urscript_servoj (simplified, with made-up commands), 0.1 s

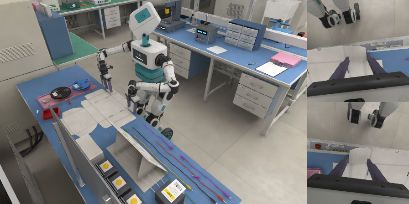R joints 72 38 -73 107 82 -91 66, 435 -119 830, 0 15 -99, 1 99 15, 73. L joints 76 60 -78 108 90 -85 48, 436 250 831, 0 -16 -99, -1 99 -16, 70. Torso joints 293. Base. Camera 1126 1333 1909, -51 -60 -62, -76 65 0
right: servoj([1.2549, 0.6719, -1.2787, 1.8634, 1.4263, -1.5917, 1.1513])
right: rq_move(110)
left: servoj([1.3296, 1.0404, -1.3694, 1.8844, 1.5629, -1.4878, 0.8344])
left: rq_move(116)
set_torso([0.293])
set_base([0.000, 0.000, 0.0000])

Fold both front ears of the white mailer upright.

right: servoj([1.2761, 0.6826, -1.2233, 1.8789, 1.5146, -1.5290, 1.1494])
right: rq_move(144)
left: servoj([1.3709, 1.0493, -1.3408, 1.8843, 1.6905, -1.4473, 0.8149])
left: rq_move(144)
set_torso([0.292])
set_base([0.000, 0.000, -0.0002])
